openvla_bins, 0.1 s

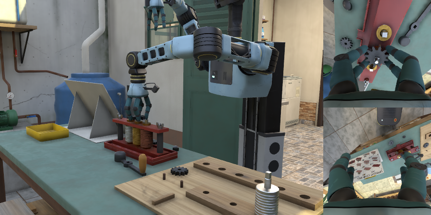R -27 -387 1424, 0 99 15, 31 14 -94, 112, tips 19 -66 131, 19 66 131, -19 66 131, -19 -66 131. L -92 36 1180, 0 99 15, -49 13 -86, 36, tips 19 25 130, 19 -27 131, -19 -26 131, -19 26 131. Base. Camera 363, 0 -99 -15

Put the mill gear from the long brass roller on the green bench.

128 128 128 128 128 128 255 128 128 128 128 128 128 128 128 128 128 128 128 133 116 121 128 130 128 46 128 128 128 128 130 128 128 130 128 128 126 128 128 128 128
